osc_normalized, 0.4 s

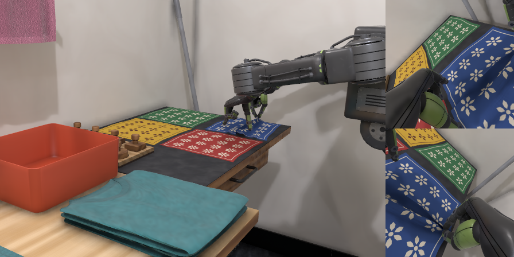R 559 -299 793, -1 1 -100, 98 19 -1, 0, tips 15 37 124, 20 50 123, 7 45 62, -10 43 56, -22 42 51. L 543 -93 796, 0 0 -100, -100 5 0, 70, tips 15 12 123, 15 -102 125, 6 -44 74, -10 -40 66, -22 -39 61. Base. Camera -176 1244 1201, 55 -79 -27, -82 -57 2

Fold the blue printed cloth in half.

[0.000, 0.000, 0.000, 0.000, 0.000, 0.000, 1.00, 0.000, 0.000, 0.000, 0.000, 0.000, 0.000, 0.000, 0.000, 0.000, 0.000, 0.000, 0.000, 0.000, 0.000, 0.000, -0.006, 0.002, -0.018, 0.000, 0.000, 0.000, 0.09, 0.001, -0.092, 0.005, 0.000, 0.079, 0.007, 0.000, 0.000, 0.000, 0.000, 0.000, 0.000, 0.000, 0.000, 0.000, 0.000, 0.000, 0.000]
